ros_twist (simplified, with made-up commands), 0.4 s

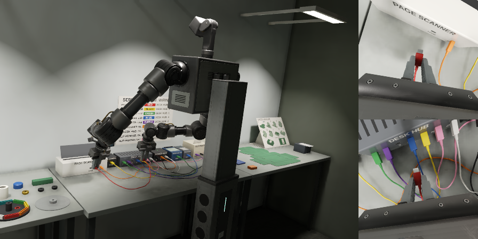R 440 30 840, 25 -7 -96, -26 -97 1, 16. L 476 357 837, 34 1 -94, 4 -100 0, 16. Base. Camera -934 1259 1436, 66 -73 -17, -73 -68 10

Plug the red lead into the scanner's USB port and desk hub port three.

right_twist: {linear: {x: 0.121, y: 0.027, z: -0.067}, angular: {x: -0.01, y: -0.09, z: 0.18}}
right_gripper: {position: 0.000}
left_twist: {linear: {x: 0.079, y: -0.034, z: -0.057}, angular: {x: 0.01, y: 0.08, z: -0.40}}
left_gripper: {position: 0.000}
cmd_vel: {linear: {x: 0.000, y: 0.000}, angular: {z: 0.000}}
